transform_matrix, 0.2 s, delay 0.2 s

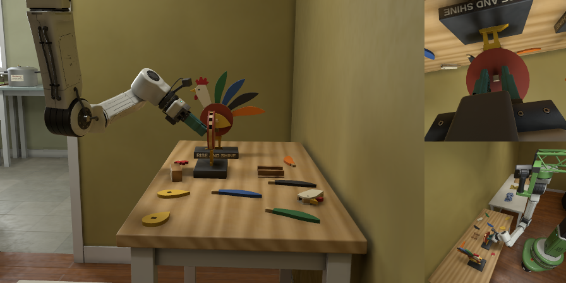R 650 364 935, 77 0 -64, -1 100 0, 23. Base. Camera 767 -1060 1175, -6 98 -19, 100 6 0
matrix: -0.641 -0.005 0.768 0.650 -0.003 1.000 0.004 0.364 -0.768 0.000 -0.641 0.935; gripper: 0.023
base: 0.000 0.000 0.000

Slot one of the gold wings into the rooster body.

matrix: -0.640 -0.005 0.769 0.618 -0.004 1.000 0.004 0.363 -0.769 -0.001 -0.640 0.947
